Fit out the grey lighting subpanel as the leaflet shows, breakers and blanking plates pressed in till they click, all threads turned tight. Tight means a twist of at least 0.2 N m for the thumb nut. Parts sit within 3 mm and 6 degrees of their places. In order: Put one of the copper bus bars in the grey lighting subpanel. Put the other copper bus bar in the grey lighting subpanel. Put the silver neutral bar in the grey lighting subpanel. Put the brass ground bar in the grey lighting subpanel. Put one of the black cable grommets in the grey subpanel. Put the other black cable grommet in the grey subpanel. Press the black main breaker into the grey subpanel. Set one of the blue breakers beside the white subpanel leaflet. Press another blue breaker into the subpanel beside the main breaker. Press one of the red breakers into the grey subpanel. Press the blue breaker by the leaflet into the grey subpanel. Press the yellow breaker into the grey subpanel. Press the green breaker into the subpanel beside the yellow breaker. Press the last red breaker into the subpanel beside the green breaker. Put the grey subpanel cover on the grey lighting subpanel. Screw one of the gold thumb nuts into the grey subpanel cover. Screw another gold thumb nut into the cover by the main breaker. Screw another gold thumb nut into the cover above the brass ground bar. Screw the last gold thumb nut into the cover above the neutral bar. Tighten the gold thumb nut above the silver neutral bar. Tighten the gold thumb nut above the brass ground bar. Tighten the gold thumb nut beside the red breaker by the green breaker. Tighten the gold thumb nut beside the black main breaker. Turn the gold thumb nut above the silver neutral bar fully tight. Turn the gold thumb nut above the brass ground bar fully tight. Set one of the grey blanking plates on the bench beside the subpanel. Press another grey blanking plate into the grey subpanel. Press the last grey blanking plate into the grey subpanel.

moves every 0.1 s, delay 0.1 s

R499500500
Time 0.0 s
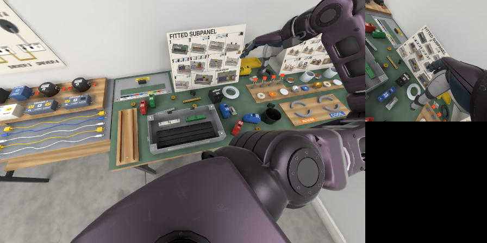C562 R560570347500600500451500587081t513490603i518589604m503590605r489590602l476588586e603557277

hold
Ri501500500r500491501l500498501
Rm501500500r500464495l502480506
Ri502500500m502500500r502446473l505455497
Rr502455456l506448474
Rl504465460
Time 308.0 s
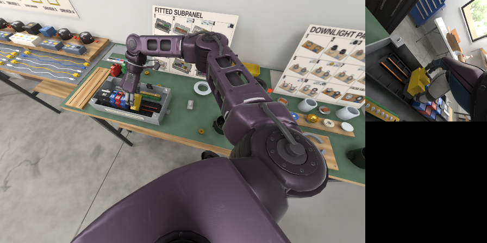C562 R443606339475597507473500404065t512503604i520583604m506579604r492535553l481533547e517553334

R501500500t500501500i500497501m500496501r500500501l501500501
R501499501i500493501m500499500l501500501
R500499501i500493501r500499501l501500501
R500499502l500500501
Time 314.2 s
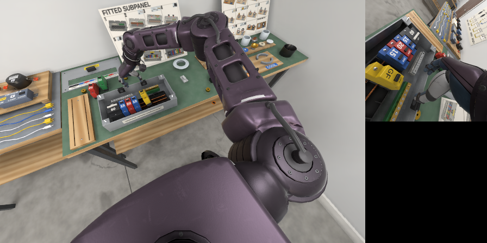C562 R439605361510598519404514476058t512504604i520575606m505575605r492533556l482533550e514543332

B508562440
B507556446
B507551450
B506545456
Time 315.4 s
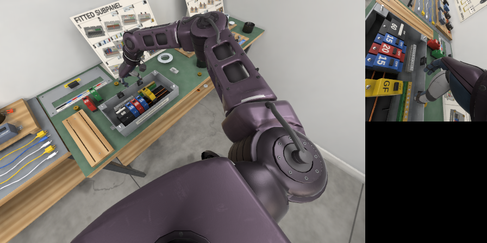C562 R439606361510598519404514476058t512504604i520575606m505575605r492533556l482533550e515543334

hold
hold
R499499498500502500500
R503498496499510498500
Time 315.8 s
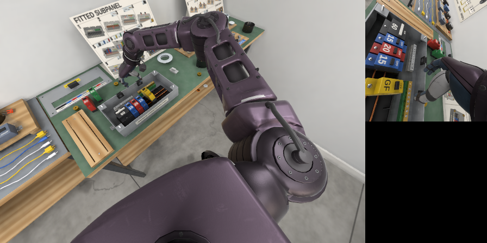C562 R439606360510598519404514476058t512504604i520575606m505575605r492533556l482533550e514543333

R507497494499520497500
R510496492498528496500
R512495492497533496500e501471496
R513494492496535496500e500475496
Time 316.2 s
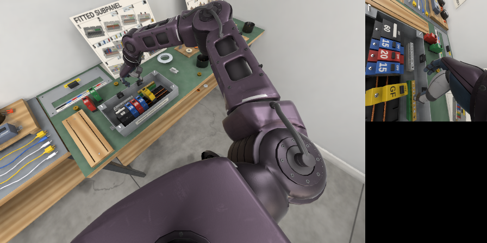C562 R442605358518597513402518504058t512504604i520575606m505575605r492533556l482533550e516534333

R513494492495536496500e501483497
R513495492494536497500e504492499
R512496493495535497500e503494499
R510496493496530498500e501492498
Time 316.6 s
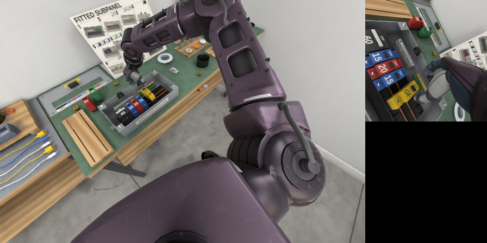C562 R448603355525597494416524549058t512504604i520575606m505575605r492533556l482533550e517529332

R508496494497522499500
R504498496498512500500
R501499498499505500500
hold
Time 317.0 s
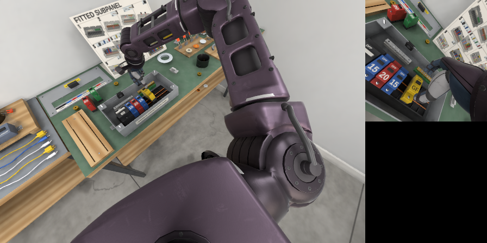C562 R450602353523596484432527568058t512504604i520575606m505575605r492533556l482533550e517527331

hold
R500499499
hold
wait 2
R502510496499500500500e503509503
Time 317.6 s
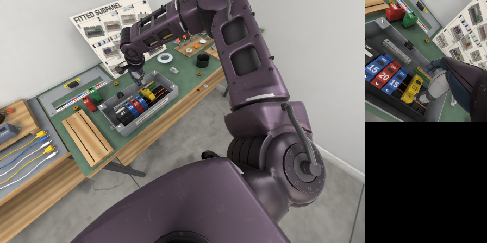C562 R450602353523596484432528568058t512504604i520575606m505575605r492533556l482533550e517527331

R505520495e507517505
R506522495499500500500e507518505
R505516496e504511503
R502508497
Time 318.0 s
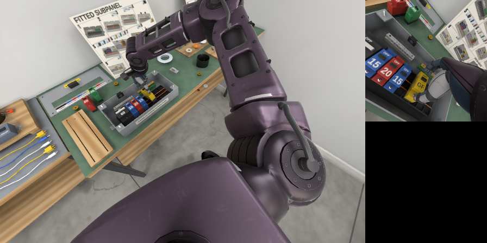C562 R452609352523596483432529568058t512504604i520575606m505575605r492533556l482533550e519533333

hold
hold
hold
hold
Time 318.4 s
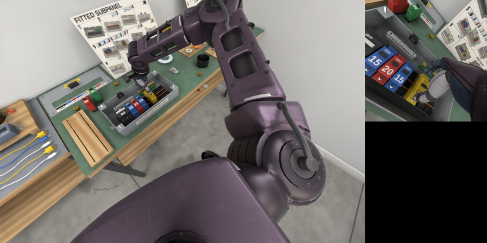C562 R453610352523596483432529568058t512504604i520575606m505575605r492533556l482533550e519533333

Rt500511500i500490500m500489500
Rt500512500i500489500m500488500
Rt500512500i500489500m500488500
Rt500502500i500499500m500499500
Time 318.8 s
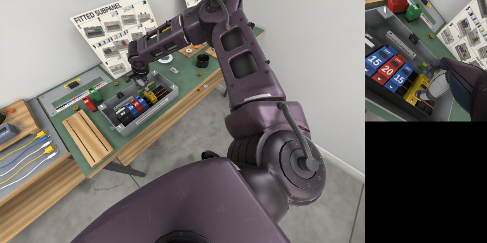C562 R453610352523596483432529568037t512515605i520565606m505564605r492533556l482533550e519533333

Rt501507499i499497499m500497499r500501499l500500499
Rt500499500i500498500m500499500r500501500l500499500
Rt500505499i500495499m500495499r500500499
Rt499500500i500498500m500498500r500500501
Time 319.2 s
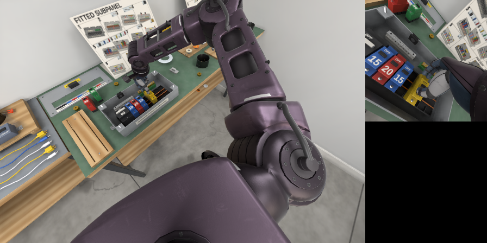C562 R453610352523596483432529568032t513517604i520562605m505561605r492534555l482533550e519533333

Rt500505500m500498500r500499500
Rt500499501m500501501
hold
Rt500498500
Rr500501500
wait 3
R499497499
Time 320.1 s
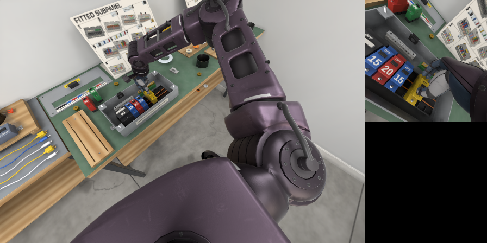C562 R453610352523596483432529568030t512518604i520561605m505561606r492534555l482532550e519533333

R498492499
R499489499500500502500
R502491498501500506500
R505495497503501510500
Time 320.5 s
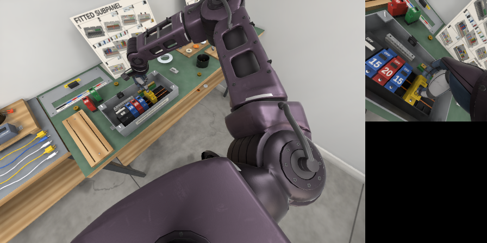C562 R453607352520597483431526568030t512518604i520561605m505561606r492534555l482532550e522532333

R508498497504501512500
R508499496504501513500
R509500496504500513500
R508501497503500512500
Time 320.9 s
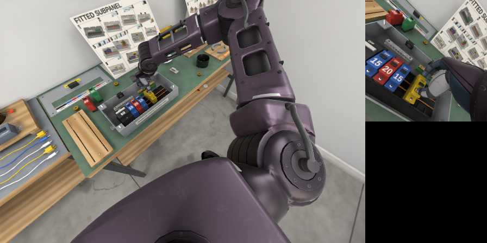C562 R455607351502599489429510570030t512518604i520561605m505561606r492534555l482532550e532533334

R506500497503500510500
R504500497502500507500
R502500497501500504500
hold
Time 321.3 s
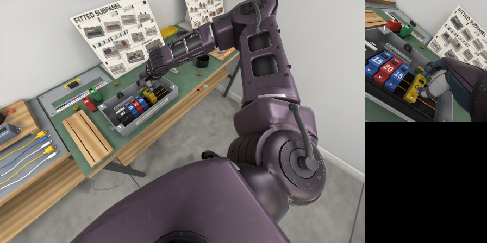C562 R457607351492599492428500570030t512518604i520561605m505561606r492534555l482532550e539536334

hold
hold
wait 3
R499502499503500497500t500489500i500511500m500511499e494496500
R498503498505500495500t500488500i500512500m500512499
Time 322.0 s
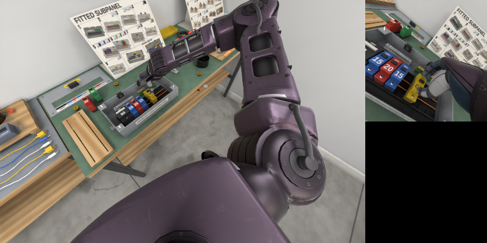C562 R457607351493599492429500570034t512517604i520562605m505563606r492534555l482532550e538536334

R498504498506500494500m500510500
R498504498506500495500m500504500
R499506498504500496500
R500507498
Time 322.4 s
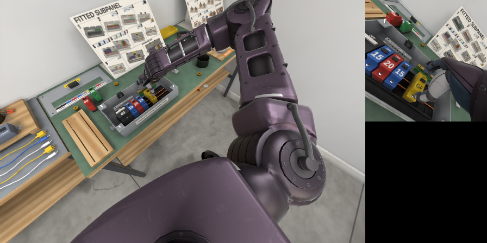C562 R457609351500600500428500570054t512506604i520573605m505572605r492534555l482532550e534536334

R500509499
R500509499
R499506499
hold
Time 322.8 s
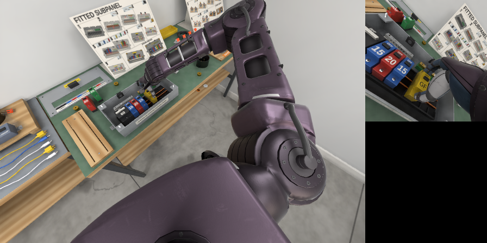C562 R457613351500600500429500570054t512506604i520573605m505573605r492534555l482532550e534538334

hold
R500500499
hold
hold
Rt500507500i500493500m500494500
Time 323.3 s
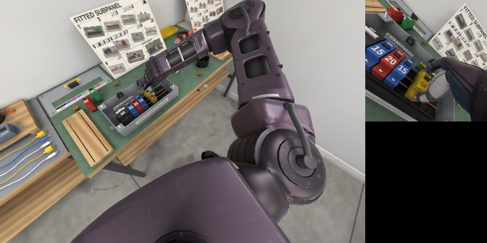C562 R457613351500600500429500570054t512506604i520573605m505572605r492534555l482532550e534538334

Rt500505500i500498500m500498500
Rt501513499i500494500m500494499r500500499l501501499
Rt501520497i499491499m500491498r500500497l501500498
Rt502522496i499489499m500489498
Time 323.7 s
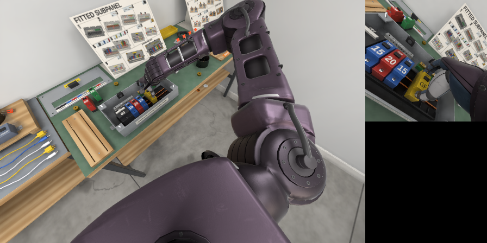C562 R457613351500600500429500570043t513512604i520568605m505568605r492534555l482533549e534538334

Rt501520496i499489499m500490499l501500498
Rt502520496i500488499m499490499r500500498l501500498
Rr500500498
Rt502521495r500500498l500500498
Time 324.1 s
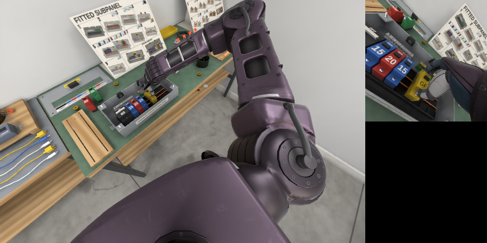C562 R457613351500600500429500570039t513514604i520565605m505566605r492534551l483533546e534538334

Ri499490498m500491498r500500498l500500498
hold
Rr500500498l500501498
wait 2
R499502499t502523494i499488498m500490497r500501499l500501499
R499504499t502524494m500489497
R500506499
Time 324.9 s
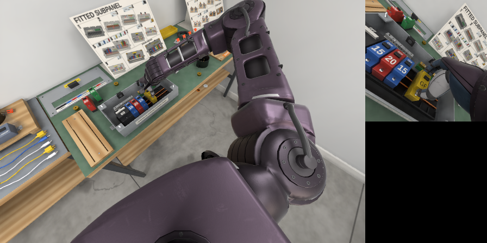C562 R456613351500600500429500570039t513514604i520565605m506565605r492534548l482534543e533538335

R500507499r499501499l500501500
R500509499500500500500
R500511500
hold
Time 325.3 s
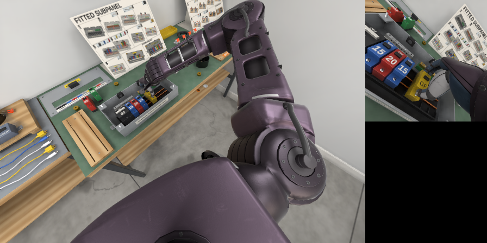C562 R456613351500600500429499570039t512514604i520565605m506565605r491535547l482535543e533539335

hold
R499506499
R499503499
R499500499
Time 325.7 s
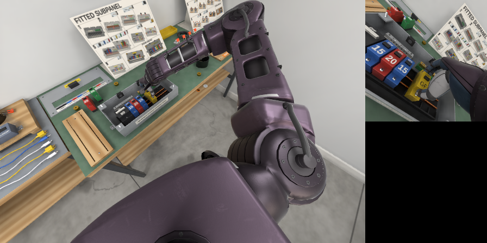C562 R456613351500600500429500570039t512514604i520565605m506565605r491535547l482535543e534539335

R499497499
hold
R499497499
hold
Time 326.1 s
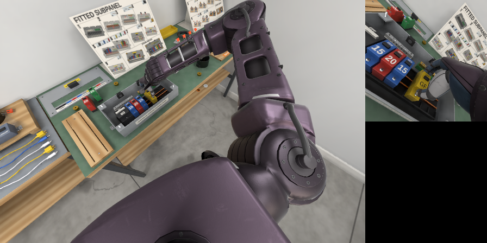C562 R457613351500600500429500570039t513514604i520565605m506565605r491535547l482535543e534538334

hold
Rt501513498i500494499m500495499
Rt500501500i500501500m500500501
Rt500498500i500502500m500502500
Rt500496500i500504500m500504500
Rt500490499i500510500m500510499r500500501l500500501
Rt500490500i500507500m500508500r500499504l500500503
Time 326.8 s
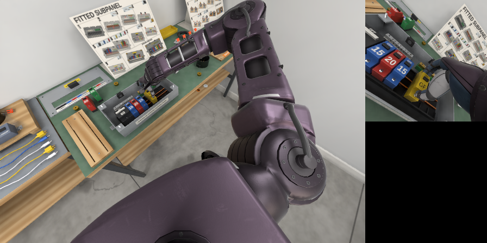C562 R457612351500600500428500570049t513509604i520570605m506570605r491535548l482535543e534538334

Rt500494500i500505500m500505500r500499503l500499503
Rt500499500r500499505l501498505
Rr500499504l501498503
Rr500500504
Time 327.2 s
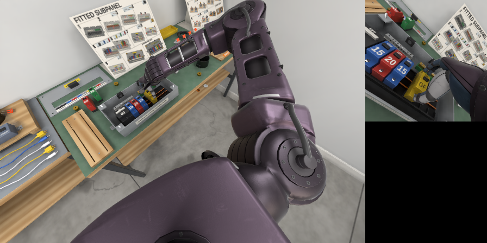C562 R457612351500600500429500570059t512503604i520575605m506575605r491534553l482533548e534538334

R500496499r500500502l500500501
R500487499l500500502e501488498
R499481506500504500500r500500501
R498480519500511500500
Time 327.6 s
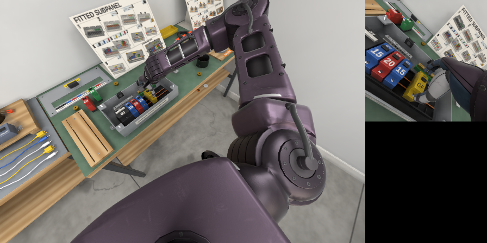C562 R457608352500600500430500571059t512504604i520575605m506575605r491534555l482533550e534534334

R495486532500518500500
R491492542500522500500
R486497539500520500500
R483499531501515500500
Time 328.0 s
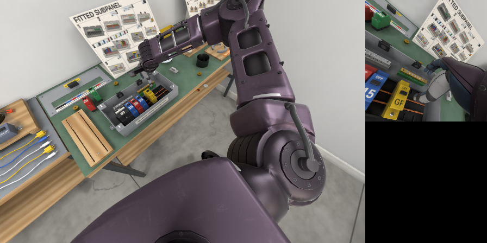C562 R454604366500600499451501587059t512504604i520575605m506575605r491534556l482533550e527534334

R485500517501509500500e477502499
R491500507
hold
hold
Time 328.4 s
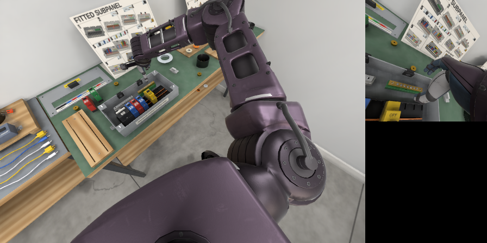C562 R450605372500600500458500591059t512504604i520575605m506575605r491534556l482533550e521535334

hold
R500499498
B500500501
B503504510
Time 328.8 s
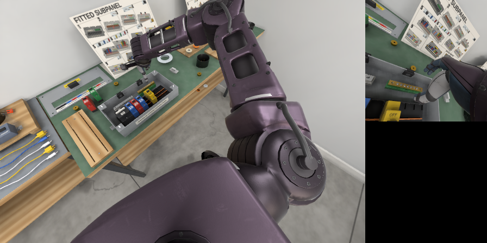C562 R450604371500600500458500591059t512504604i520575605m506575605r491534556l482533550e521535334

B507510527
B512517544
B515523557
B517526564
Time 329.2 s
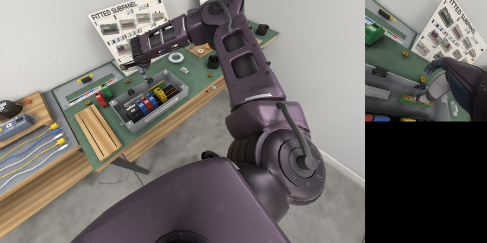C562 R449604371500600500458500591059t512504604i520575605m506575605r491534556l482533550e520535334

B516525563
R501499499 B513521553
B510515539
B505507520
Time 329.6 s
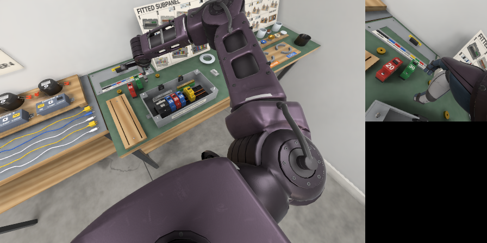C562 R451605371500600500458500591059t512504604i520575605m506575605r491534556l482533550e523535334

hold
hold
hold
hold
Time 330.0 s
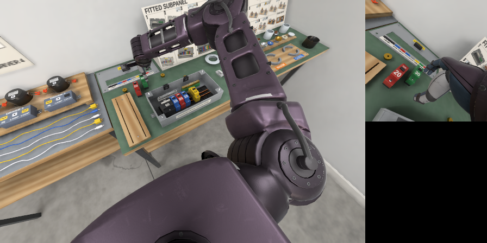C562 R450604371500600500458500591059t512504604i520575605m506575605r491534556l482533550e521535334

hold
hold
hold
R492503510
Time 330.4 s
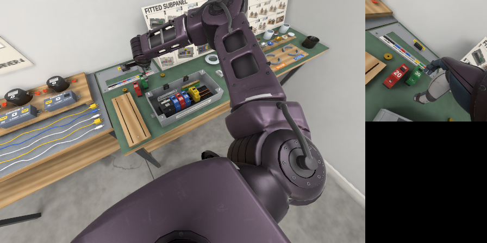C562 R450605371500600500458500591059t512504604i520575605m506575605r491534556l482533550e521535334

R483506520
R478508524
R481507521
R489504512
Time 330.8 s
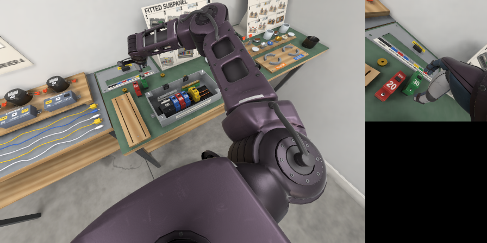C562 R443608380500600499458501591059t512504604i520575605m506575605r491534556l482533550e512541333

R496500504
hold
hold
hold
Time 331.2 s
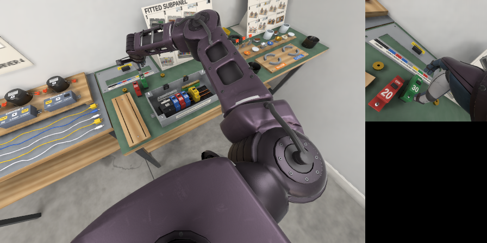C562 R442608382500600500458500591059t512504604i520575605m506575605r491534556l482533550e510542333

R500511499
R500521499
R500525499e494514499
R500519500e495509499
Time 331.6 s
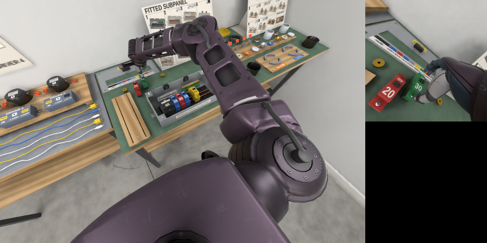C562 R442614382500600500458500591059t512504604i520575605m506575605r491534556l482533550e509546332

R500510499
R500503499
hold
Rm499500500
hold
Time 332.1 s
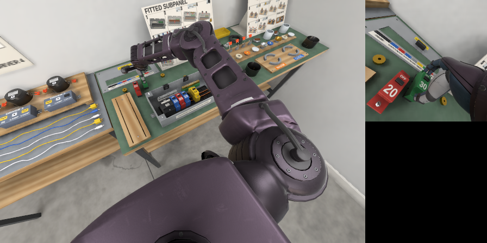C562 R442617382500600500458500591059t512504604i520575605m506575605r491534556l482533550e508547332

Rt500513500i500488500m500488500
hold
Rt500513500i500488500m500488500
Rt500502500i500501500m499500500
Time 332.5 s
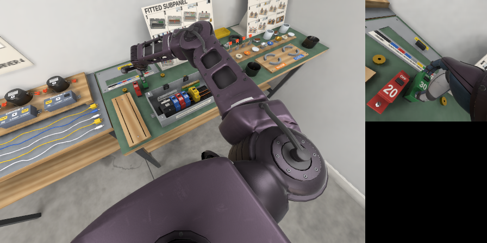C562 R442617382500600500458500591042t512512604i520566605m506566605r491534556l482533550e508547332

Rt501507499i499499499m499500499r500500498l500500498
Rt501512498i499496499m500497499
Rr500500497l501500498
Rt500513498i500491499m500493499l501500498
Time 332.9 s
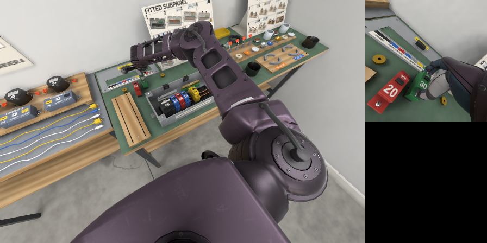C562 R442617382500600500458500591040t513514604i520566605m505567605r491534554l482533549e508547332

R500493499m500492499r500500498
R500482499r500500498l500500498
R504467497r500500498l500500498
R512454494500499500500r500500498
